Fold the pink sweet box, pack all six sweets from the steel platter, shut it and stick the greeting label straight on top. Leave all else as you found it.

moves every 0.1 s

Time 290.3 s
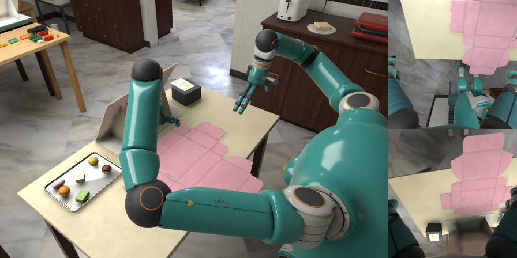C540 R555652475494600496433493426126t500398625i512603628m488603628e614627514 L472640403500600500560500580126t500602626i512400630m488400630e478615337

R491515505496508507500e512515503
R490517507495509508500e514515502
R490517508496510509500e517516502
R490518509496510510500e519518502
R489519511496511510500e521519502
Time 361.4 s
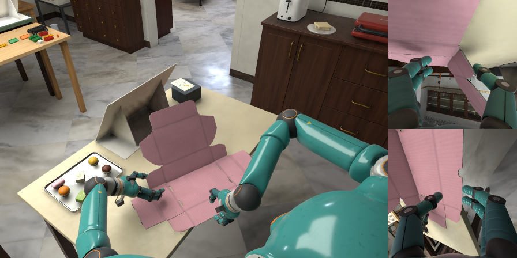C540 R519709399472583548542555428037t500472645i512527647m488527647e575644431 L464711428566556551441497580078t500548645i512453647m488453646e448665329

R490526493513500508500e475512479 L537504522507507505500
R493524505511500507500e483504485 L527507515510505507500t500501500i500498500
R491514514507500505500e494497495 L514507508512502508500m500499500
R489505517503500502500 L505509502511500507500i500499500
R493501513 L501511499506500505500t500501500
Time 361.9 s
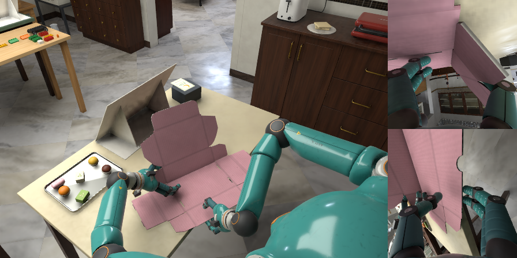C540 R514718402464570561536571439037t500472645i512527647m488527647e568646424 L476712435564553555448477583080t500549645i512452645m488452646e451668331

hold
Li500498502
R499500501
hold
Lt500501500i500498502
Lt500501500
Lt500501501i500497503
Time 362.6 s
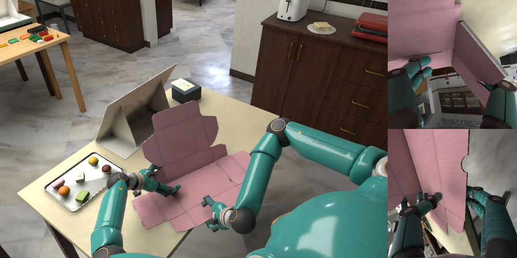C540 R513718403464571561536571439037t500472645i512527647m488527647e568646425 L476712435564553555449477583081t500550645i512452646m488452646e451668331

R500498502
R500488503498499498500
R500478505494498497500 Li500497502
R499474509490499498500 Lt500499500
R496475513486500499500 Li500496501
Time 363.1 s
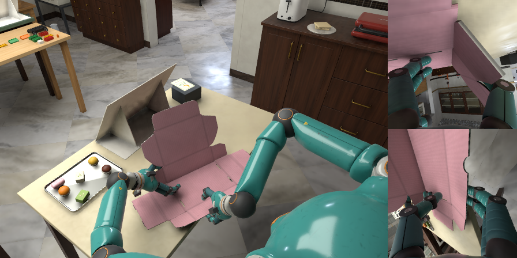C540 R513709405466578552539562432041t500472645i512530647m488530648e573640430 L476712435564553555449477583081t500550646i512452647m488452646e451668331

R492478516483499499500i500497499m500496499e528479520
R490480520482498499500i500496499
R488483523482498499500i500495499m500493498 Lt500500499
R486488526482498499500
R484494528484497500500i500494498m500491497 Lt500500499
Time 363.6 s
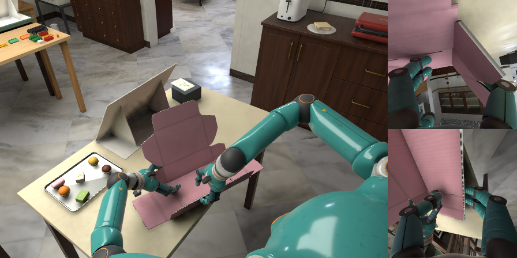C540 R507702416466591523542536417040t500472645i512529647m488530647e588633439 L476712435564553555449477583080t500550645i512453647m488452646e451669331

R484499528487497500500i500494498 Li500495500
R485504525492499500500i500493498m500491497 Li500494500
R487507522m500493498
R490509518500500500500m500494499
R492510514i500494499m500496500 L500513499502500503500t500497500i500499500m500503500
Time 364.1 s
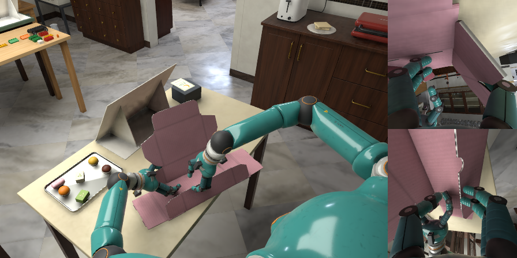C540 R501703426465593512543528414036t500472645i512528646m488522645e591636440 L476712435564553555448476582080t500549645i512453646m488452646e451669331

R495509509i500493499m500499501 L502513497505500504500t500496500i500502500
R499505503m500504501 L503512495507499506500t500492500i500505500m500506500
R506498492m500505501e502493501 L503511495508499507500t500492500i500505501m500506500
R512492482501500499500i500493499 L503511496508499507500t500493500i500505501m500506500
R515495477502500498500 L502511496508499507500t500493500i500506501m500506500
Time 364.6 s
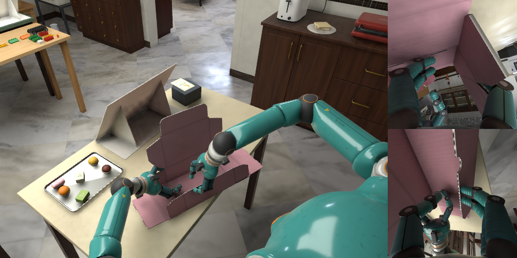C540 R503702423465593513543528415035t500472645i512524646m488525646e591634440 L478712434561551561450465579065t500542645i512461645m488459646e449670325

R514500476502500496500i500497500 L501510496508500506500t500493500i500505501m500506500
R513506476503500493500 Lt500493500m500506500
R514508479505500492500t500499500i500501500m500502500 Li500503502
R521493489505500491500i500503500 Lm500503500
R530476501505500491500t500496500i500508501m500504501 L498510500501499502500
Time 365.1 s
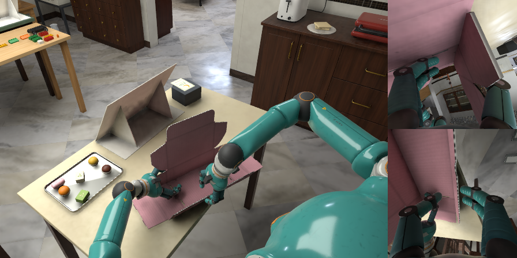C540 R514699412477595521547529417037t500471645i512523646m488527646e587631439 L479712433559550564451459577052t500536645i512467645m488466646e449671322

R536473514501499494500t500490500i500514501m500510501e529475510 Lt500498500
R538480523496499498500t500496500i500507500m500504500e546482514
R536489532490498503500t500491500i500511500m500510500 Lt500499500
R534496537486498506500t500497500i500504500m500503500 Li500498501
R533500539485498508500t500489500i500512500m500511500
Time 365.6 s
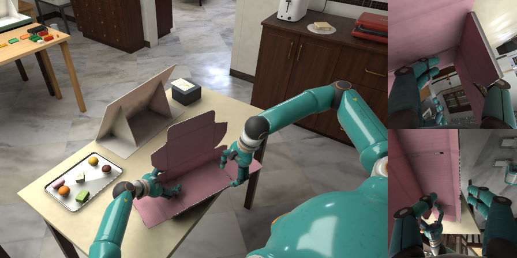C540 R534691426473596506549519415058t500462645i512537647m488537647e615624445 L479712432558550564451458577052t500537645i512468645m488466646e449671322

R532500538485498508500t500497500i500504500m500503500
R532501538485498508500t500490500i500511500m500510500 Lt500499500m500499500
R531502539486497508500t500497500i500503500m500504500
R530504540486496509500t500489500i500511500m500511500e540506490
R527509541486496508500t500496500i500503500m500504500
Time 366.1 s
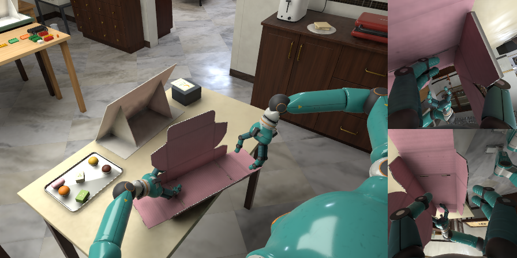C540 R550691443459589481551505414076t500453646i512546647m488546647e645628442 L479712432558550564451458577052t500537645i512468645m488466646e449671322

R517521540489493506500t500489500i500511500m500511500
R506532537493490504500t500483500i500516500m500516500
R498538535496489503500t500476500i500523500m500523500
R495537531498490502500t500475495i500526494m500526494
R496524519499494501500t500477490i500526488m500526488
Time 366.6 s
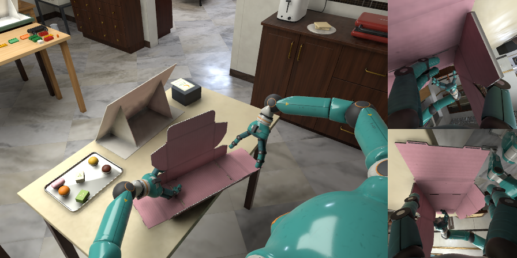C540 R554708463457582461565498424126t500423644i512576645m488576645e638643443 L479712433558550564451458577053t500537645i512468645m488466646e449671322

Rt500476484i500528484m500528484
Rt500479484i500523486m500523486
Rt500485488
hold
Ri500502498m500502498
R499502502
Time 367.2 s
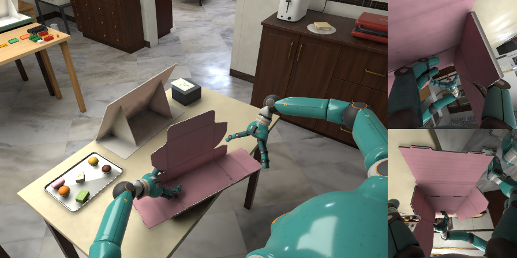C540 R554709464458582462566499425126t500398626i512602629m488602629e636644443 L479712433558550564451458577053t500537645i512468645m488466646e449671322

hold
R499502502
hold
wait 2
L498511501t500499500i500497501
L497512502t500502500i500494501m500497500
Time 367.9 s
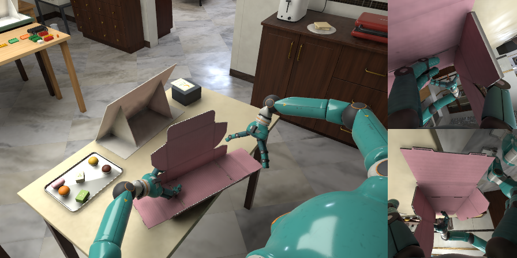C540 R554709464458582462566499425126t500398626i512602629m488602628e635644443 L479712433558550564451458577053t500537645i512468645m488466646e449671322

Lt500505500i500491501m500494500
R499501501 Lt500506500i500490501m500493500
Lt500505500i500489502
Lt500504500i500488502
Li500487503
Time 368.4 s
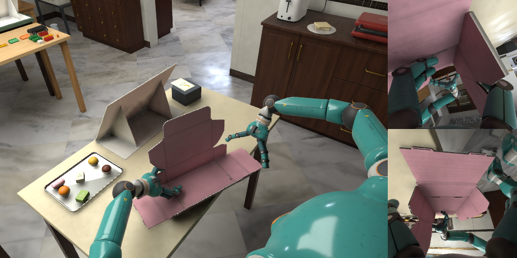C540 R554709464458582462566499425126t500398626i512602629m488602628e635644443 L479712433558550564451459577064t500543645i512466645m488459646e449671322

Li500486503
Li500484502
Lt500499500i500483502
R499501503 Li500482502
R498501508500498500500 Li500481502
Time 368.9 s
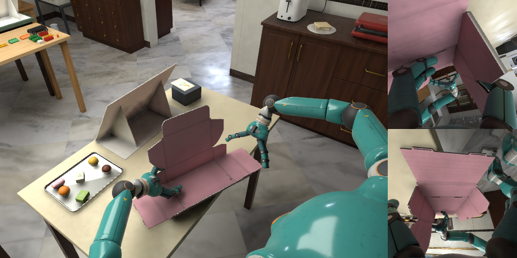C540 R554709464458582462566499425126t500398626i512602629m488602628e635644443 L478711433558550564451459577066t500545645i512465646m488459646e449671322

R495502507500496500500 Lt500499500i500480501
R489503498500495500500 Lt500499500i500479501
R484505489500495500500 Lt500498500i500478501
R483506486500495500500 Li500477501
R488505484500496500500 Li500476501
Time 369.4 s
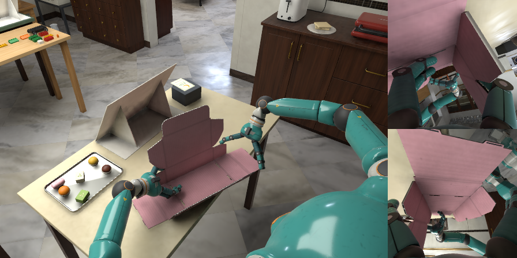C540 R548711462461582458572499431126t500398626i512602629m488602628e628647444 L478711433558549565451458576065t500543646i512463646m488459646e449671322

R498502481501499500500 Li500475500
R504501480502503499500 Li500475500
R499501486501509499500 Li500474500
R492501493501513499500t500501500 Li500473499
R489501495501514498500 Li500472499
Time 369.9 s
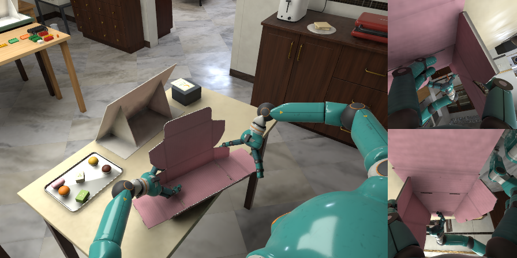C540 R547711454459583463566500425126t500397625i512602629m488603628e635644443 L478711434558549565451458576065t500542646i512462647m488459646e449671322

R490499499501512498500i500492505m500492505 Li500472499
R493495506501506499500i500487509m500486509 Lt500501500i500471498
R496492513500502499500i500487508m500487508 Li500470498
R497491515500501500500i500489508m500501499
R497493513500501501500i500491506 Li500469498
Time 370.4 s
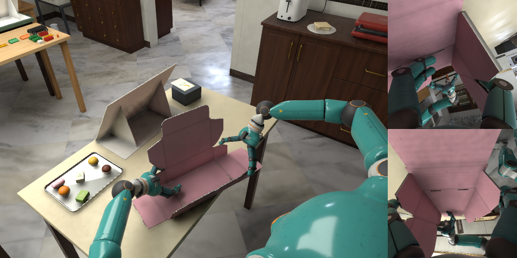C540 R543709457456585471555500416126t500399626i512590637m488592635e634642444 L478711434558549565451458576066t500543646i512461646m488459646e449671322

R497497507499501501500i500487508m500506496
R498500503498500502500t500505504i500494502m500495503 Li500468497
Rt500512509i500489504m500487508
R499502501t500520512i500484505m500480510 Li500467497
Rt500517510i500485505m500484508 Lt500499500
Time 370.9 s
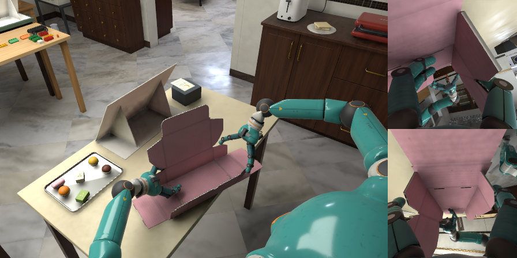C540 R542707459454583470554500416126t500409634i512576644m488585639e633643444 L478711434558549565451458576066t500543646i512461646m488459646e449671322

Rt500522511i500480507m500480508 Li500467497
Rt500517509i500483506m500484507 Li500466496
Rt500520509i500480505m500480508
Rt500516507i500484502m500483506 Li500466496
Rt500515505i500487500m500484505 Li500466496
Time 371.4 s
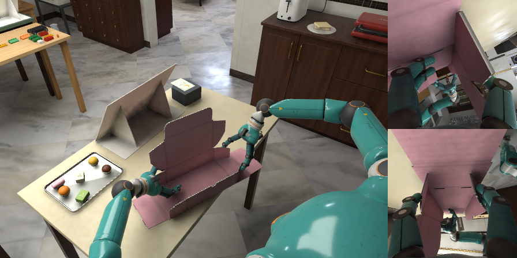C540 R542707459453583470554500416106t500434647i512552651m488563649e634643444 L478711434558549565451457576066t500542646i512460646m488459646e449671322

Rt500515504i500489498m500485503
Rt500517504i500489497m500484500 Li500465496
Rt500516501i500490497m500483499
Rt500510498m500487497
Rt500507496i500495498m500489497
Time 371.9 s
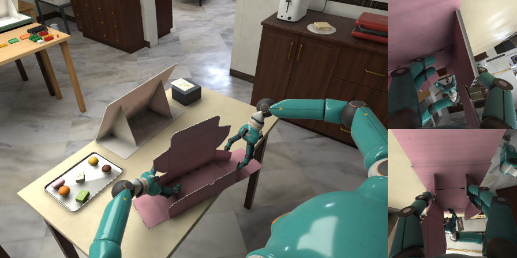C540 R543707459453583470554500416078t500449650i512538648m488551649e634643444 L478711434558549565451457576066t500542646i512460646m488459646e449671322

Rt500504496i500497499
Rt500503498m500494499
R498501501500501501500t500501501i500500501m500499501 Li500464495
R496501500499501502500t500503503i500497501m500497502
R494501498498500502500t500502502i500498500m500498501
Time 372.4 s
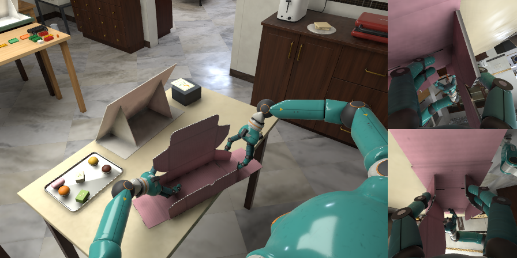C540 R542708459452583470554500416079t500449648i512537648m488552648e634643444 L478711434558549565451457576066t500542646i512459646m488459646e449671322

R493501496498500502500t500501502i500499500m500498501
R495501497t500498501i500502500m500500501
hold
Ri500502500
hold
